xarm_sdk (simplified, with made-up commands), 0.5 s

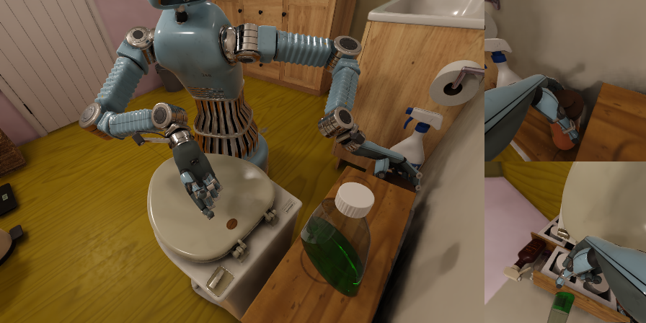R 675 213 160, 67 69 27, 19 20 -96, 16, tips 17 61 127, 16 117 128, 6 70 81, -9 63 71, -21 61 63. L 458 658 56, 62 10 -78, 28 -95 11, 91, tips 16 -33 128, 25 -138 127, 6 -141 127, -12 -139 122, -27 -135 106. Camera 927 393 550, -70 -24 -68, -26 96 -7
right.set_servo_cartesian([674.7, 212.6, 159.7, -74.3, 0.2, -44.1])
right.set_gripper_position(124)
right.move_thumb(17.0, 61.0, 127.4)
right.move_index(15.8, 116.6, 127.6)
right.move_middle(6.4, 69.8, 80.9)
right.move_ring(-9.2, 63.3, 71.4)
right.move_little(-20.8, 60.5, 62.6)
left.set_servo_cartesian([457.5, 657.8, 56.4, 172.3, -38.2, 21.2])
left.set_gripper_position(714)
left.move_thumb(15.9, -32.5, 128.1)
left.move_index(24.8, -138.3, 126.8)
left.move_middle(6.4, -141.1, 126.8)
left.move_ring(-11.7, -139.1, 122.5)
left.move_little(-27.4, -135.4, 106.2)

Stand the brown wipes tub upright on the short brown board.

right.set_servo_cartesian([674.4, 212.3, 160.5, -74.2, 0.2, -44.1])
right.set_gripper_position(116)
right.move_thumb(16.2, 61.4, 127.1)
right.move_index(15.7, 116.7, 127.6)
right.move_middle(6.6, 69.1, 81.4)
right.move_ring(-9.1, 63.3, 71.1)
right.move_little(-19.4, 59.7, 61.8)
left.set_servo_cartesian([442.0, 651.9, 148.8, 172.3, -38.4, 21.1])
left.set_gripper_position(569)
left.move_thumb(15.9, -44.5, 130.1)
left.move_index(24.3, -129.4, 127.8)
left.move_middle(6.4, -133.9, 127.1)
left.move_ring(-11.4, -138.0, 122.9)
left.move_little(-27.1, -135.8, 106.1)
